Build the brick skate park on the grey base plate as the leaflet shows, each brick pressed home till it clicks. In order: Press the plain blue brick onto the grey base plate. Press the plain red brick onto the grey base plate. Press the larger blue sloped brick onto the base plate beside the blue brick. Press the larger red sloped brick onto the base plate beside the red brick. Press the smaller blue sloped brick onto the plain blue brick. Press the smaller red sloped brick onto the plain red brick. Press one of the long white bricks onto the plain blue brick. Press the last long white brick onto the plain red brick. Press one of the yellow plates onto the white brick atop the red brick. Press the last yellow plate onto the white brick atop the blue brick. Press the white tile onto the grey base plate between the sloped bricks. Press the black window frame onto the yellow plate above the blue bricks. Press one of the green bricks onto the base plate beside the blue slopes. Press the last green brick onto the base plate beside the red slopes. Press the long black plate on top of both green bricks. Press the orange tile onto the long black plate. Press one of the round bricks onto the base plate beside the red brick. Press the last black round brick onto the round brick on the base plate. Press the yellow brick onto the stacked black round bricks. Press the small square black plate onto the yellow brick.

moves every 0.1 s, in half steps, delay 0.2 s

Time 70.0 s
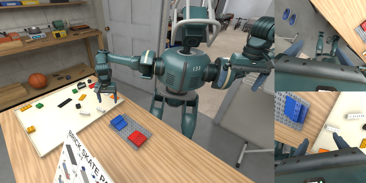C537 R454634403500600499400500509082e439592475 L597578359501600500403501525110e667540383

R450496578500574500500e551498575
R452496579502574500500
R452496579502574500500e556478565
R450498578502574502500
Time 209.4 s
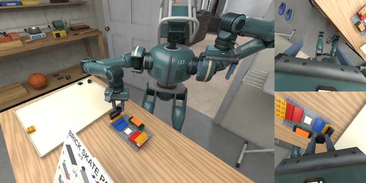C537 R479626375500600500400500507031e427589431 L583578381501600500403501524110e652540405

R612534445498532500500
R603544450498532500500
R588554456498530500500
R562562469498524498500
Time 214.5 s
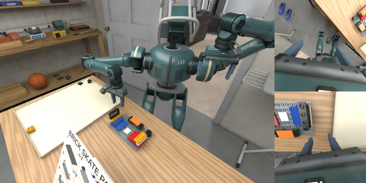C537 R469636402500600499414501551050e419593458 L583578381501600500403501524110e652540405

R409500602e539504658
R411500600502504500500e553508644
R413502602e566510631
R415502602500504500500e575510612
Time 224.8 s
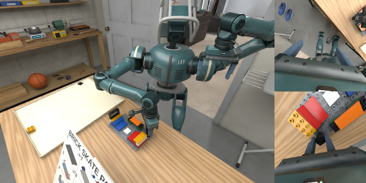C537 R515647359500600499470501595031e453597402 L583578381501600500403501524110e652540405

R500470500498500500500
R492454497
R458454501498498504496
R417466504497494508500
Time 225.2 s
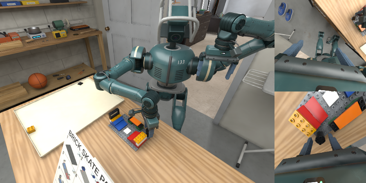C537 R515645359500600500470500595054e453595402 L583578381501600500403501524110e652540405

R387480504497492510500
R373486504497490512500
R366492506497490512500
R366494508497492512500
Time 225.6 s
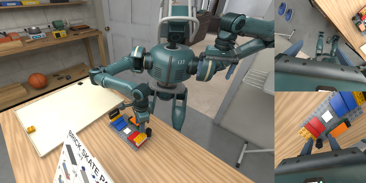C537 R499637359496600497467501594050e444591409 L583578381501600500403501524110e652540405

R366494508497492512500
R366494506496490514500
R367498504496490514500
R364498505495490511500
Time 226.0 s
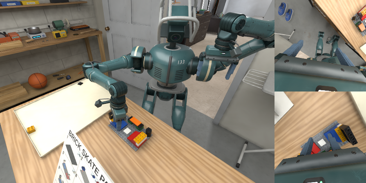C537 R471636360488599494460501592050e432591423 L583578381501600500403501524110e652540405

R366500506495492511500
R368500506495492511500e477498558
R368500506495490511500e482498550
R369498504495490511500e487498541
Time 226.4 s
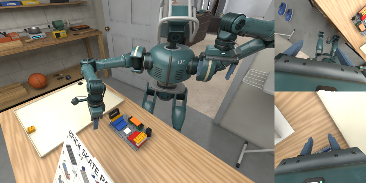C537 R442635360480597489454501589050e425591436 L583578381501600500403501524110e652540405

R366502506495490511500
R369502504493490511500
R369502504493490511500
R371504504493490511500
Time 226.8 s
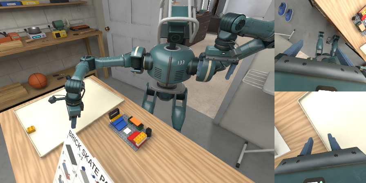C537 R413635361473595483448500585050e422591445 L583578381501600500403501524110e652541405

R369506504493492511500
R369506504493492511500
R377508503493490511500
R387510502493490511500
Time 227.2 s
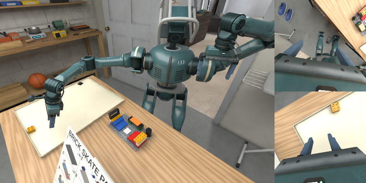C537 R385636362467592476442500581050e421593448 L583578381501600500403501524110e652541405

R403514500493492509500
R426516497493494505500
R458520497496496503500
R484524496
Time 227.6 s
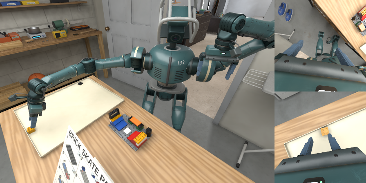C537 R360638363463588470437500578050e422594442 L583578381501600500403501524110e652541405

R496516498
hold
R502500498
hold
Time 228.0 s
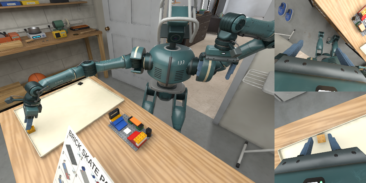C537 R354642363462587468435500576050e424596438 L583578381501600500403501524110e652541405

R502502498
R500510498
R500522500
R500532500
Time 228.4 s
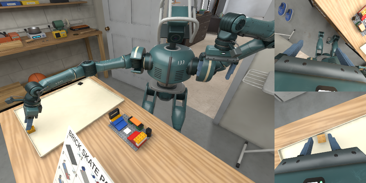C537 R354642363462587468436500576050e424596438 L583578381501600500403501524110e652541405

R500534500
R500526500
R500514500
hold
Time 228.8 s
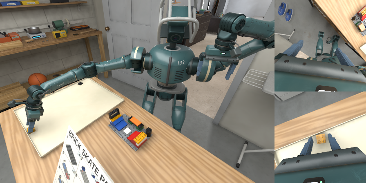C537 R354648363462587468436500576050e424599438 L583578381501600500403501524110e652541405

hold
hold
R500500500502500500460
R500500500502500500460
R500500498500500500460
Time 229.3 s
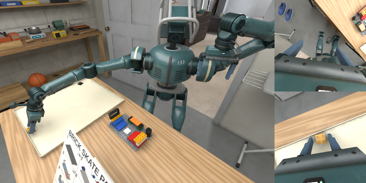C537 R354650363462587468436500576050e424600438 L583578381501600500403501524110e652541405

R500500500500500500461
hold
hold
R500494500
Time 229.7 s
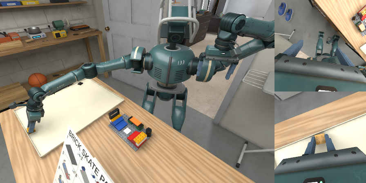C537 R354650362462587468436500576031e424599437 L583578381501600500403501524110e652541405

R504482499498498500500
R521472496498494500500
R549472496500484500500
R579476496500476500500e479486572
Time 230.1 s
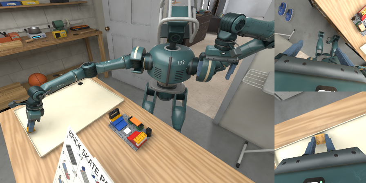C537 R355647362462587467435500576031e424599438 L583578381501600500403501524110e652541405

R604478493500468500500e481484572
R622480493500462498500
R632482492500460498500
R636482491500458498500
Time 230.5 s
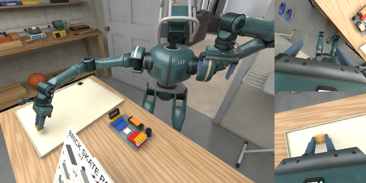C537 R373642361468586461421499562031e420596451 L583578381501600500403501524110e652540405

R638484491500458498500
R640486491500458498500
R638488493500458498500
R638488491500458498500
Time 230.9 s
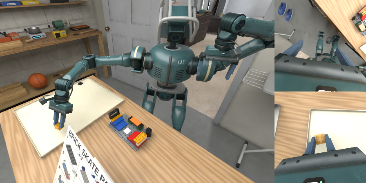C537 R402638360482586453407500536031e419595461 L583578381501600500403501524110e652540405

R640488491500458498500
R642490493500458500500e501494478
R640490493500458500500e500492470
R638490493500458498500e503496460
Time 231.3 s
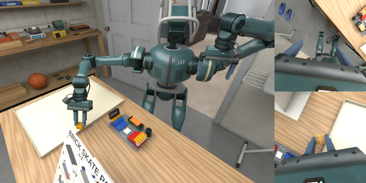C537 R432636359497586450400500506031e419595461 L583578381501600500403501524110e652540405

R638492495502458498500e506498452
R638492495500458500500e513498443
R638492495500458500500e516496435
R637494497500460498500e518496432
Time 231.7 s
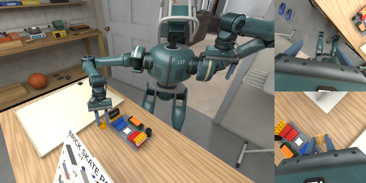C537 R461634358512587452403500475031e420594453 L583578381501600500403501524110e652540405

R637496497500460498500e528496421
R633498496500460500500e532498419
R627500496500460500500e541498416
R613502498500466498500e541500426
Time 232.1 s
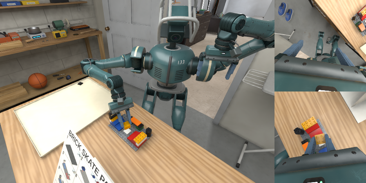C537 R491633358526587458415500448031e424593438 L583578381501600500403501524110e652540405

R593508499500472498500
R563514500498480500500
R532520500500490500500
R512520499500496498500
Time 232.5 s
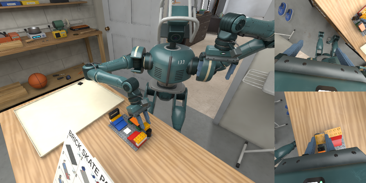C537 R513634358535587465430500429031e432593422 L583578381501600500403501524110e652540405

hold
R498502500
hold
hold
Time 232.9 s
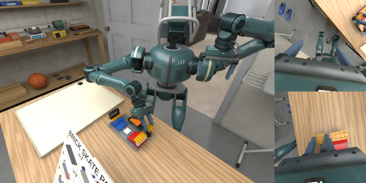C537 R516637358537587466432500427031e434595420 L583578381501600500403501524110e652540405

R500504502
R498508502
R498508502
R500506502
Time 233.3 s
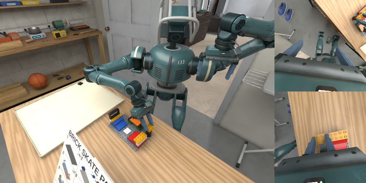C537 R516637358537587466432500427031e434595420 L583578381501600500403501524110e652540405

R500506500
R500508500
hold
hold
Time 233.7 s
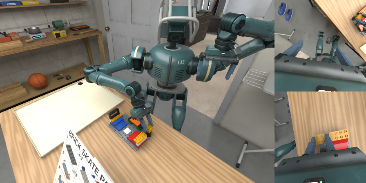C537 R516639358537586466432500427031e434596420 L583578381501600500403501524110e652540405

R502504500
R502502500
hold
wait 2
R500502500
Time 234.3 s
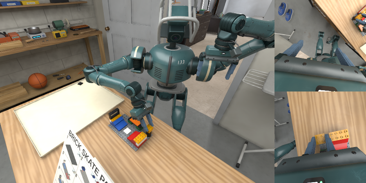C537 R516639358537587466432500427031e434596420 L583578381501600500403501524110e652540405

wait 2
R500506500
R500512500
R500516500
R500522500
R500522500
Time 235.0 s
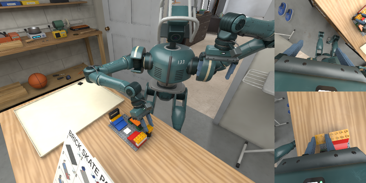C537 R516639358537586465432500427031e434597420 L583578381501600500403501524110e652540405

R498528500
R498532500
R498534500
R498532502
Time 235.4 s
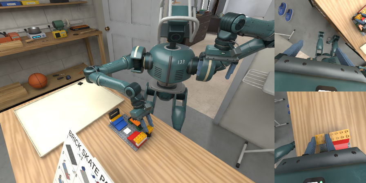C537 R516640358538585464432500427032e433597421 L583578381501600500403501524110e652540405

hold
hold
hold
R498512502504500502510
R500504502
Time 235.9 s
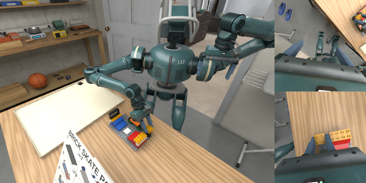C537 R516642358538585464432500427031e433598421 L583578381501600500403501524110e652540405

R500494498
R500486498
R500468498498500500500
R496448501
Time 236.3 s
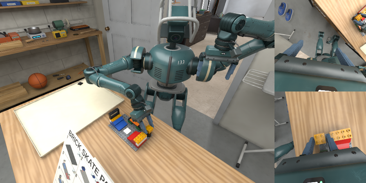C537 R516642358537586466432500427041e433598421 L583578381501600500403501524110e652540405

R475438523500498500500
R450440546504496502509
R425456569507494507500
R411472582507492509500
